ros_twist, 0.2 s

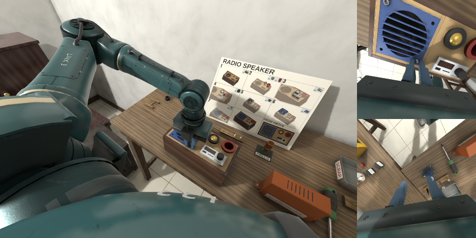R 334 -435 1063, 1 0 -100, 36 93 1, 49. L 341 184 915, 0 -1 -100, 13 -99 1, 13. Base. Head 37 45. Camera 94 49 1319, 56 43 -71, 61 -80 0

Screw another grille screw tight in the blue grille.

right_twist: {linear: {x: 0.000, y: 0.000, z: 0.000}, angular: {x: 0.00, y: 0.00, z: 0.00}}
right_gripper: {position: 0.049}
left_twist: {linear: {x: -0.001, y: -0.006, z: 0.000}, angular: {x: -0.02, y: 0.05, z: 1.76}}
left_gripper: {position: 0.022}
cmd_vel: {linear: {x: 0.000, y: 0.000}, angular: {z: 0.00}}
head: {pan: 0.00, tilt: 0.00}
